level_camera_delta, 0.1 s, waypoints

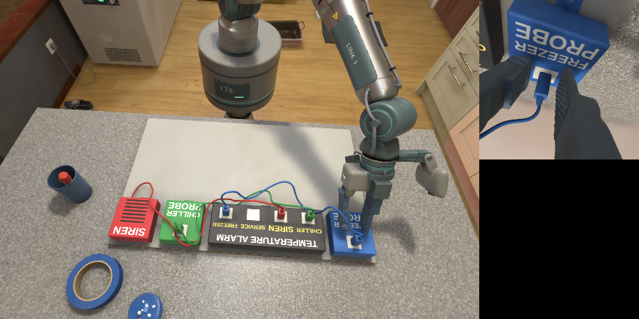R 283 588 198, 1 85 -53, 100 -3 -2, 30. Base. Camera 1574, 1 85 53, 100 -1 0

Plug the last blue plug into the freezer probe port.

R500460570500500499500 B500500500
